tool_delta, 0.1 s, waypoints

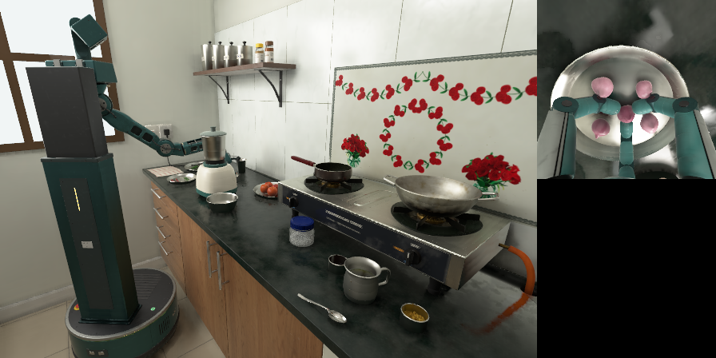R -266 501 1610, 3 100 -6, -56 -3 -83, 19, tips 0 -18 135, 15 9 136, -15 9 135. Base. Camera 503, 0 30 95, 100 0 0

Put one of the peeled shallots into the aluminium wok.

R502501460500500500485t500503498i493497496m506497497 B500500500
